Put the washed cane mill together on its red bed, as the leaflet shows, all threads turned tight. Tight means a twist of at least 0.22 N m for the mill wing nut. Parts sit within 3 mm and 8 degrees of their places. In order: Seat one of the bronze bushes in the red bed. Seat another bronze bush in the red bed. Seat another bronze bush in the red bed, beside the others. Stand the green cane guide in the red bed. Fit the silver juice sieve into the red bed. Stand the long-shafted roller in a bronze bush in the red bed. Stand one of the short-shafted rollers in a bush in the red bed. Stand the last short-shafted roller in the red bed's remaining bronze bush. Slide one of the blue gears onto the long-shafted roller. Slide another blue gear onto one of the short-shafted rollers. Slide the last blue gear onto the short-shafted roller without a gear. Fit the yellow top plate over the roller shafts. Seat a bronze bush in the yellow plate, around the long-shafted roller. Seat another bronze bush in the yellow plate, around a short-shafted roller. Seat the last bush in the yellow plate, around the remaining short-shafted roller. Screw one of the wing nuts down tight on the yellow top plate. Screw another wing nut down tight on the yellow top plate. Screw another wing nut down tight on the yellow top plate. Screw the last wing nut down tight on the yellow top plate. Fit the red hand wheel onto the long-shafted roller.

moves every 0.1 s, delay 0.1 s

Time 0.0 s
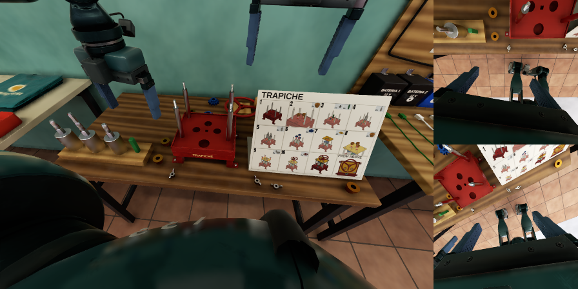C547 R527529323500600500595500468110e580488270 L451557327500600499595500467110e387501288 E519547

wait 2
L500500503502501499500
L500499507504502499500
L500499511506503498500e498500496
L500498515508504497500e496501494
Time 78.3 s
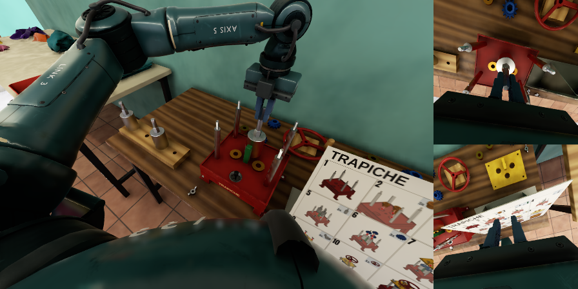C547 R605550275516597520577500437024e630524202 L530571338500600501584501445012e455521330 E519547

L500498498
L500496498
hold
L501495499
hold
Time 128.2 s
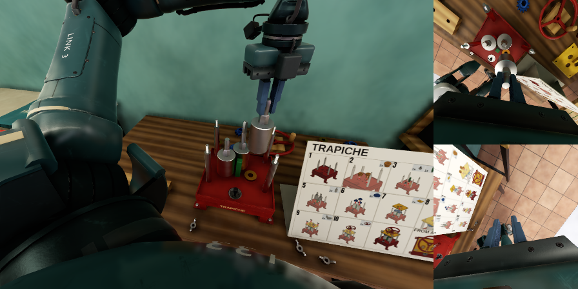C542 R614552231522597512548500412024e609526154 L526550330500600499597500524015e452501338 E542542

L500509499e500504502
L500509499e501508504
L499509499e501508504
L499509499e501505503
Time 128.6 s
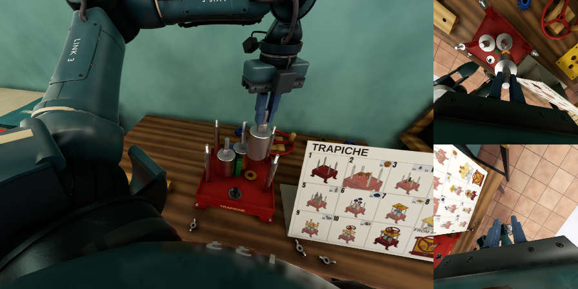C542 R614552231522597512548500412024e609526154 L526556330500600499597501524015e452504340 E542542

L500509499e501503502
L500509500e501504502
L500509500e501505502
L500509499e501503501
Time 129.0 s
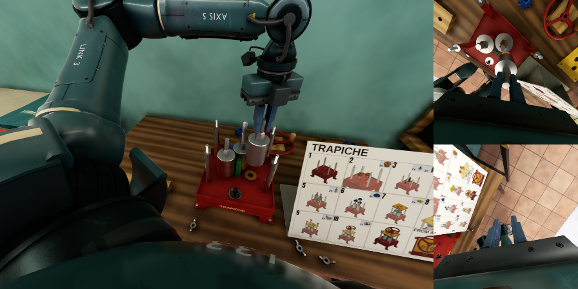C542 R614552231522597512548500412024e609526154 L526562330500600499597501524015e452507341 E542542

L500509499e501502501
L500509499e501504502
L499507499e502503501
L499506499e501502501
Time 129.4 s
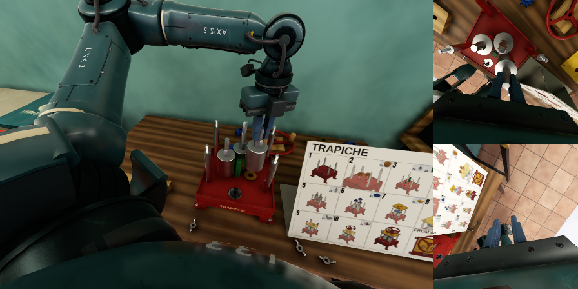C542 R614552231522597512548500412024e609526154 L526569330500600499597501524015e452509342 E542542

L500503499e500502501
L500501500e501500500
L500498500e501499499
Le501498499
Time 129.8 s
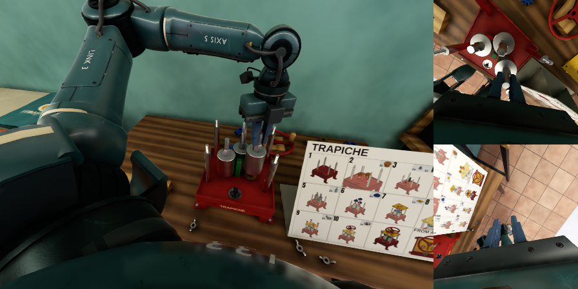C543 R614552231522597512548500412024e609526154 L526572330500600498597501524015e452511343 E542542

hold
hold
hold
L500500500
L500505500501500501500
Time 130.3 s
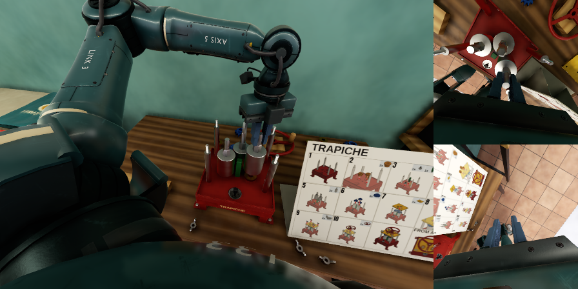C542 R614552231522597512548500412024e609526154 L526572330500600498597501524015e452510343 E542542

L499506500
L500503499
hold
hold
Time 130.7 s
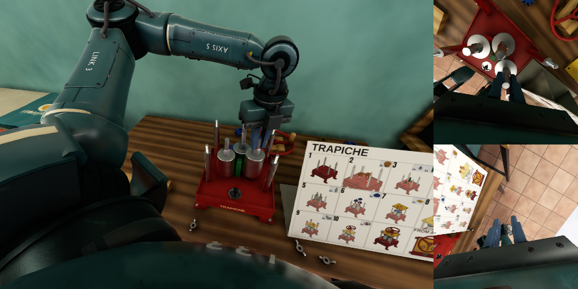C542 R614552231522597512548500412024e609526154 L526576330499600499597501524015e453512343 E542542

hold
L499499499
L499504499
L499507499
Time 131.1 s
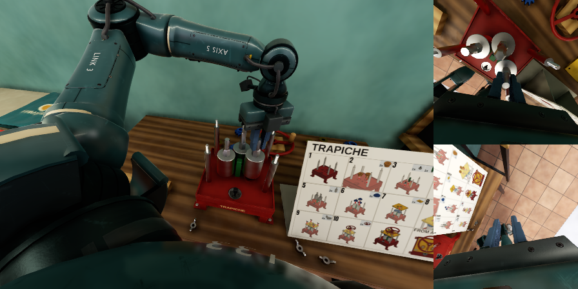C542 R614552231522597512548500412024e609526154 L526578330499600499597501524015e453512344 E542542

L500510499500499500510
L500505499
hold
hold
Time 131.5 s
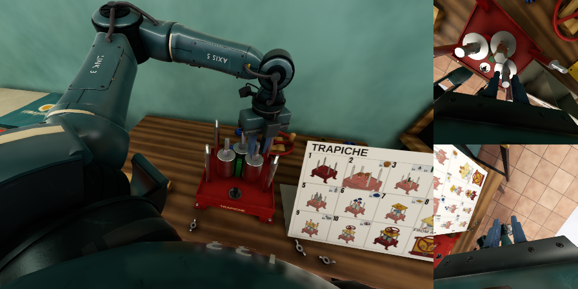C542 R614552231522597512548500412024e609526154 L527581330499600500597501525025e454514345 E542542

hold
hold
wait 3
L500501501
hold
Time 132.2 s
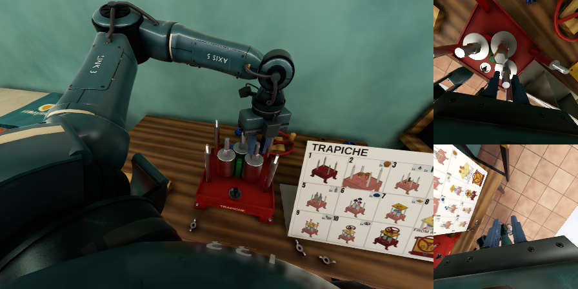C542 R614552231522597512548500412024e609526154 L526581330499600499597501525025e454514344 E542542

hold
hold
L500491500e499493497
L500481500
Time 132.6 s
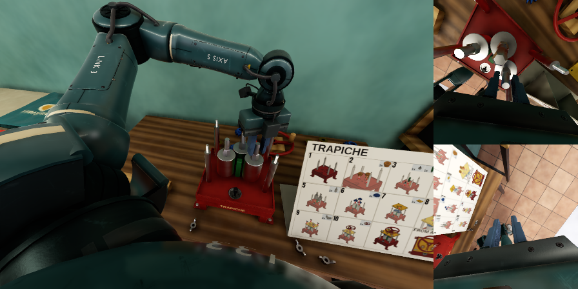C542 R614552231522597512548500412024e609526154 L526581330499600499597501525025e454514345 E542542

L500468501
L499460505
L498458515499500500500
L497462526498499499500
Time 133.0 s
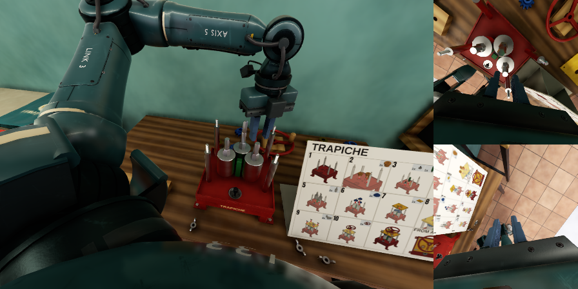C542 R614552231522597512548500412024e609526154 L526566332499600499597501525025e452509343 E542542

L496476538497498498500e492499499
L494492547496497499532e494505502
L494505551496497499500e498510504
L495513551497497499500
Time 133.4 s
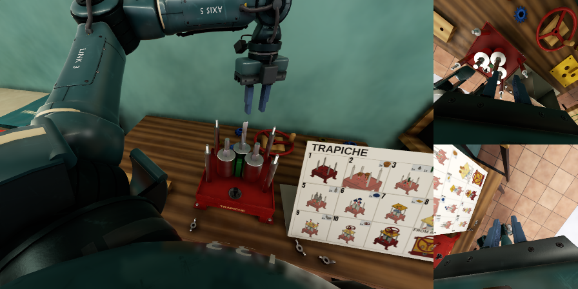C542 R614552231522597512548500412024e609526154 L524559349501600494596501528035e449509342 E542542

L495515551497497498500
L495516551497497498500
L495520549497497499500
L496525546497498499500
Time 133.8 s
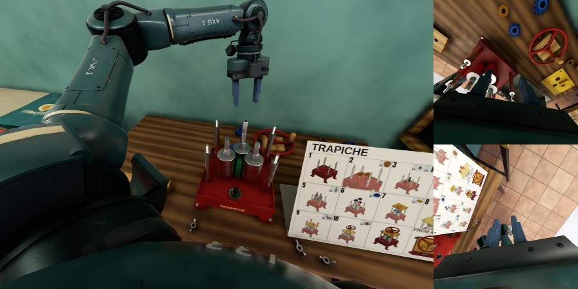C542 R614552231522597512548500412024e609526154 L522565371504599488595500532057e451515345 E542542

L497533540498498499500
L498540532498498499500
L498547523
L499551515e509520504
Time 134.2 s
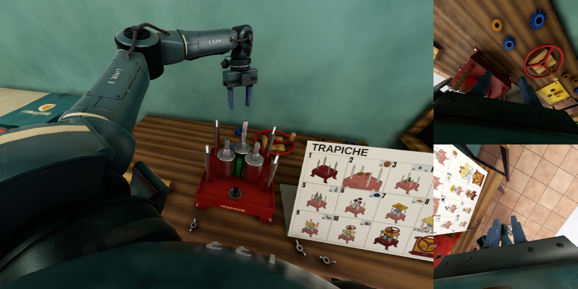C542 R614552231522597512548500412024e609526154 L520580387506598484594500535057e458523347 E542542

L500554508e506520503
L501554503e505523503
L501551500e506522503
L501548500
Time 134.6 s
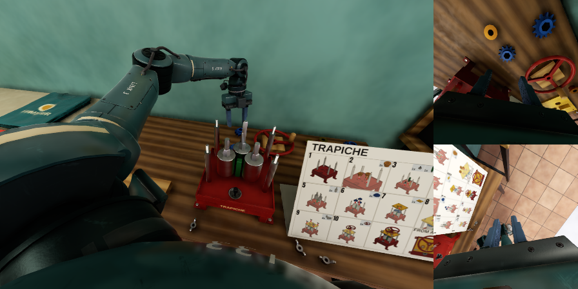C542 R614552231522597512548500412024e609526154 L520603390506599484594500535057e461532349 E542542

L501539500
L500530500
L501517500
L500509500
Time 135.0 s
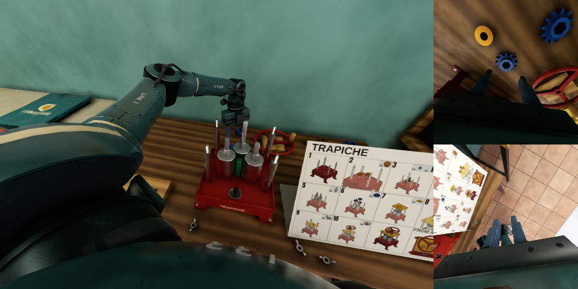C542 R614552231522597512548500412024e609526154 L520618389506599484594500535057e464540349 E542542

L500504500
L500502500
L500501500
hold
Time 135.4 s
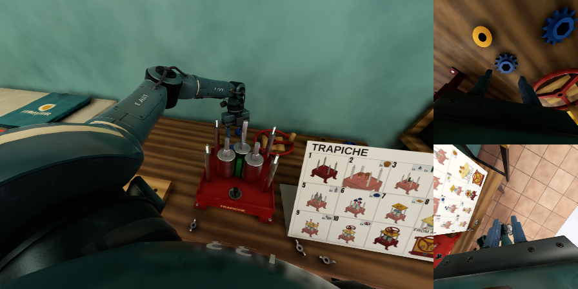C542 R614552231522597512548500412024e609526154 L520620389506599484594500535057e465542349 E542542

hold
L500506499
L501513499
L501520499
L501522499
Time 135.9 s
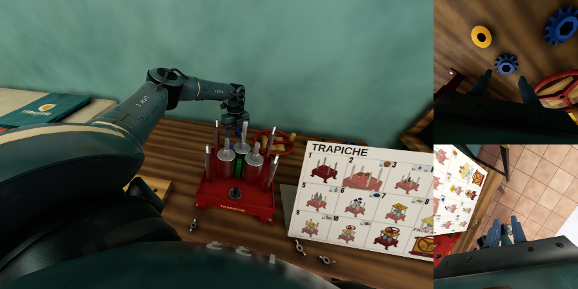C542 R614552231522597512548500412024e609526154 L520623389506599484594500535057e465543349 E542542

L500520498
L500514499
L500509500
L500507500
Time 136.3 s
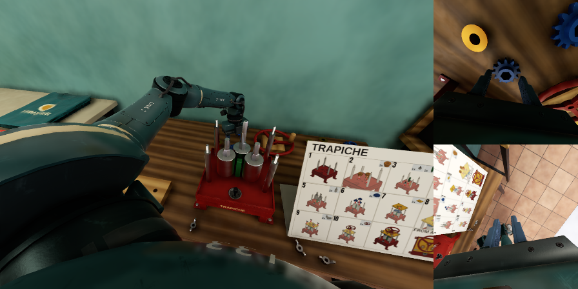C542 R614552231522597512548500412024e609526154 L520631389506599484594500535057e467548349 E542542

hold
hold
L500500500500500500464
hold
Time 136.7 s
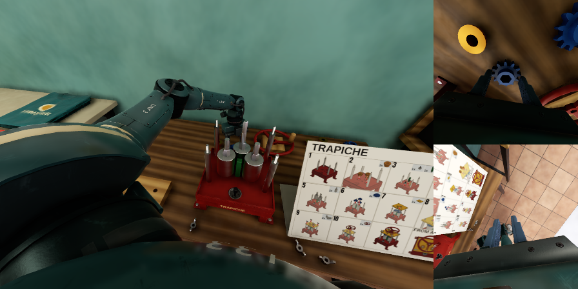C542 R614552231522597512548500412024e609526154 L520633389506599484594500535057e468549348 E542542

L500500500
hold
hold
hold
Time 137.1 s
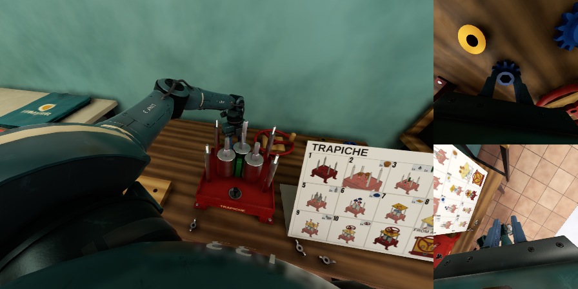C542 R614552231522597512548500412024e609526154 L520633389506599484594500535035e468549348 E542542

hold
hold
L500491500
L500480500
L499467500
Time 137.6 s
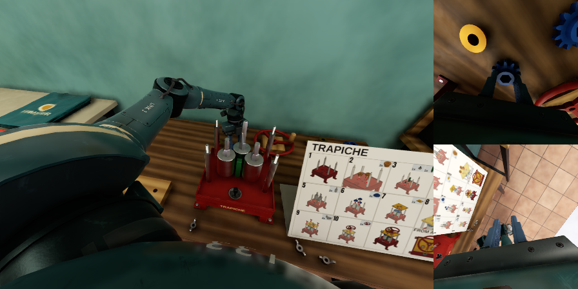C542 R614552231522597512548500412024e609526154 L520630389506599484594500535035e467548348 E542542

L499457500
L500450500e490472500
L500446499499500500500e493471500
L499446499
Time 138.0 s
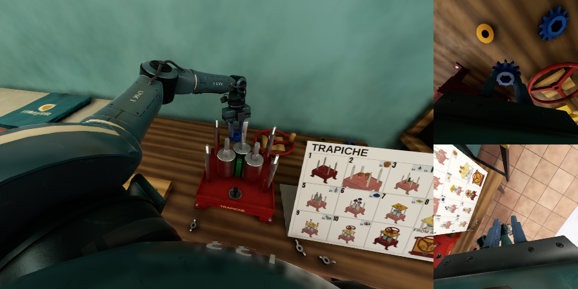C542 R614552231522597512548500412024e609526154 L520611389506599484594500535035e463539349 E542542

L499445498
L500445495500501500500
L500447490500502500500
L499450483500503500500
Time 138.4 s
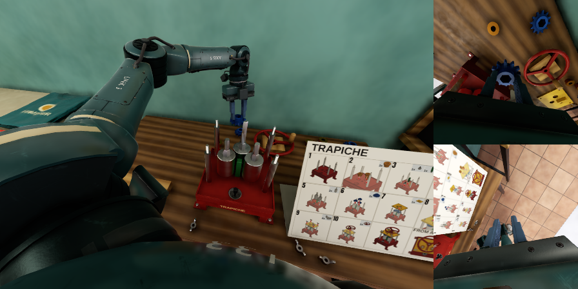C542 R614552231522597512548500412024e609526154 L520588387506599484594500534035e459528348 E542542

L499452475500505500500
L498458466499507501500e485479493
L498464459499508501500e484481493
L498470454499508501500e483485493
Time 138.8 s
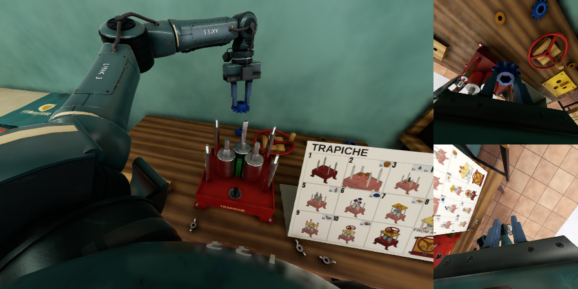C542 R614552231522597512548500412024e609526154 L520568375504599484596500527035e453519346 E542542

L498473452499509501500
L498476452499509501500
L498477455499508500500
L498481461499507500500
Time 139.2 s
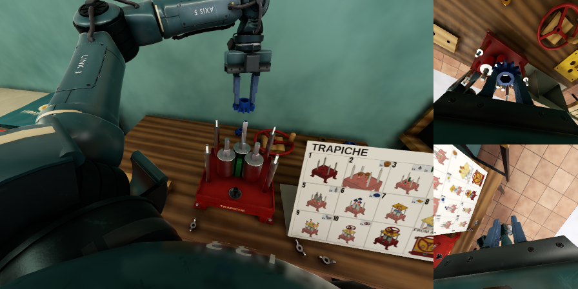C542 R614552231522597512548500412024e609526154 L519556355501599484599501514035e447513343 E542542

L499487470499506500500
L500500480499504500500
L500509488499502500500
L500512495
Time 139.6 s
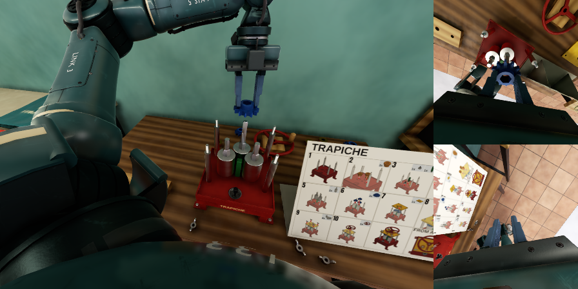C542 R614552231522597512548500412024e609526154 L518553344500599483600501507035e445511342 E542542

L500509499
L500506500
hold
hold
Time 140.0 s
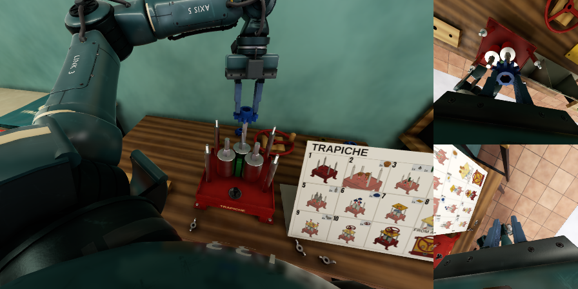C542 R614552231522597512548500412024e609526154 L518556343500598482600501506035e444513343 E542542

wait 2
L502505499501499499500e499498499
L502511498501498499500
L501517498
L500522500
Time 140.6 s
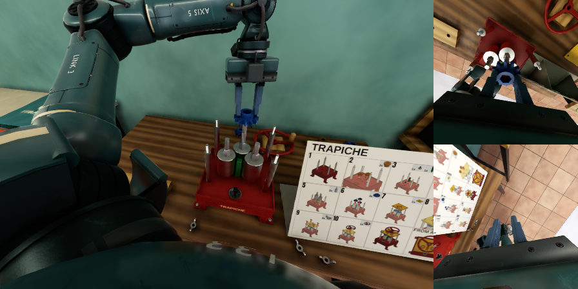C542 R614552231522597512548500412024e609526154 L519558342501599483600500508035e444513343 E542542

L500524500
L500525500
L500525500
L500524500
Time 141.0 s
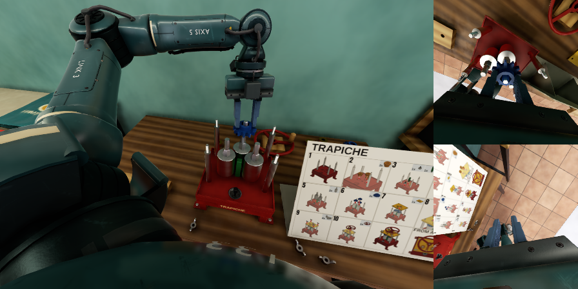C542 R614552231522597512548500412024e609526154 L519569342501599483600500508035e443517344 E542542

L500520500e499504501
L499515500
L500510500
L500507501
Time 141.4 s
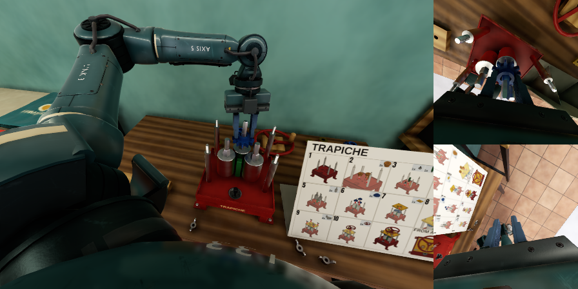C542 R614552231522597512548500412024e609526154 L518577342501599483600500508035e443519344 E542542

hold
L500501500
hold
hold
L500504500
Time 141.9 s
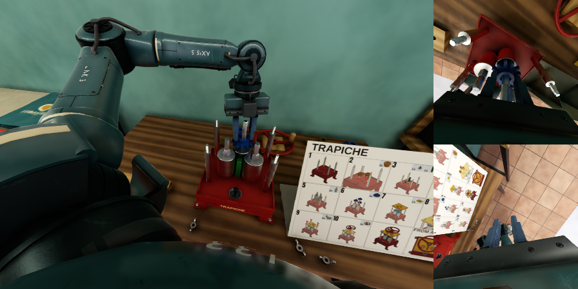C542 R614552231522597512548500412024e609526154 L519579342501599483600500508035e443520345 E542542

L500509500
L500511500
L500509500500499500511
L500505500
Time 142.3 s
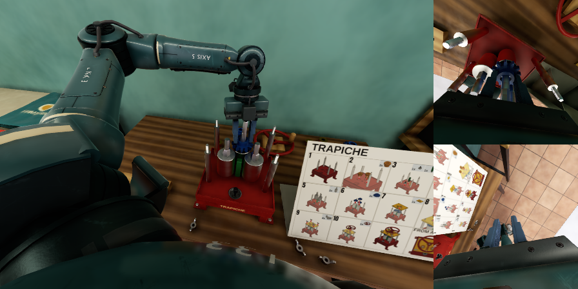C542 R614552231522597512548500412024e609526154 L519582342501599483600500508035e443521345 E542542

hold
hold
hold
hold
L500492500
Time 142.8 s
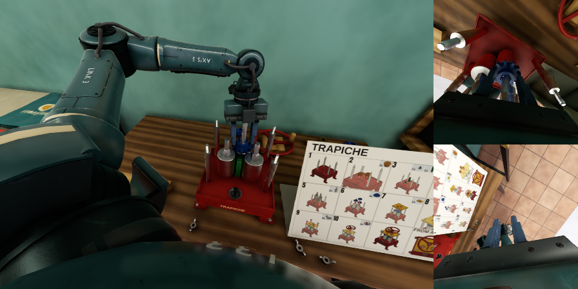C542 R614552231522597512548500412024e609526154 L519584342501599483600500509046e443522345 E542542

L499482500
L500474500
L500472501500501499500
L501479508502502499500
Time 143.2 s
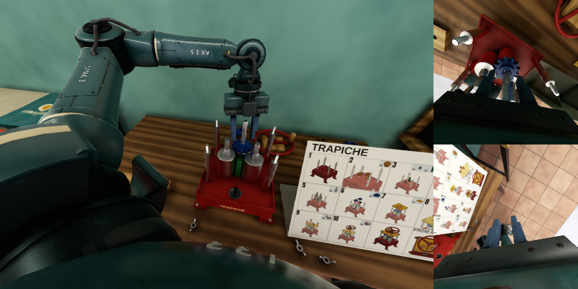C542 R614552231522597512548500412024e609526154 L518577342501599483600500509046e443520345 E542542

L503489516505503498512e501493498
L504502525507504497500
L505512533509506496500
L506520541512507496500
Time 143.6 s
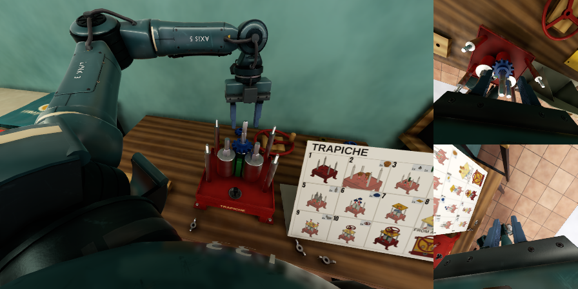C542 R614552231522597512548500412024e609526154 L519572349504599489600496504058e443518344 E542542

L508523547514508495500
L508523550515509495500
L508523551516509495500e504508503
L508523550516509496500e506507503
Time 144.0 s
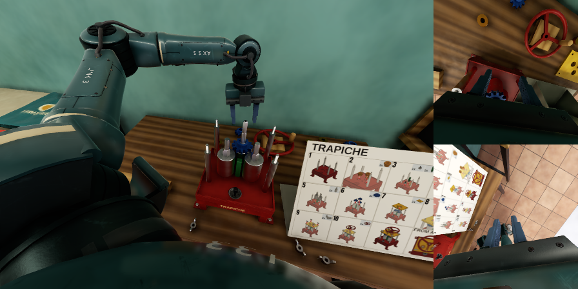C542 R614552231522597512548500412024e609526154 L522581368510599507599490491058e444522345 E542542

L508523550517509496500e506508503
L508523551517509497500e509511504
L508522551517508497500
L508522550517508498500
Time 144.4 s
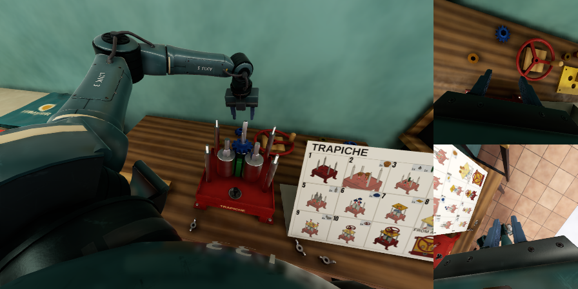C542 R614552231522597512548500412024e609526154 L526591390518594528596489475058e447526347 E542542

L508522550517508498500
L508522549516508498500
L508523545515507499500
L506527537513506499500
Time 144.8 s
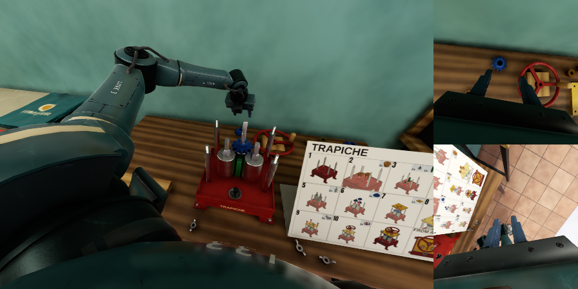C542 R614552231522597512548500412024e609526154 L529601411525585547592494462058e453533349 E542542

L505531527510504499500
L503530516506502500500
L502526506503501500500
L501517501
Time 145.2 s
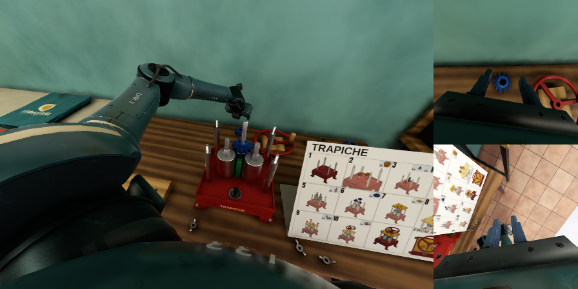C542 R614552231522597512548500412024e609526154 L531613423528577557590500455058e461541349 E542542

L500510500
L501504500
L500503500
L500501500
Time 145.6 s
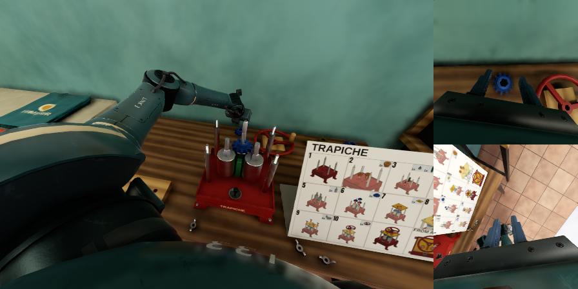C542 R614552231522597512548500412024e609526154 L531618424529577557589500455058e462544349 E542542

hold
hold
L501507500
L501515500
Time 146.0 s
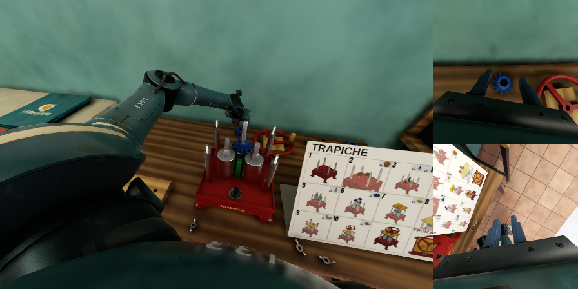C542 R614552231522597512548500412024e609526154 L531619424529577557589500455058e462544349 E542542

L501521499
L502523499
L501520499
L500515500
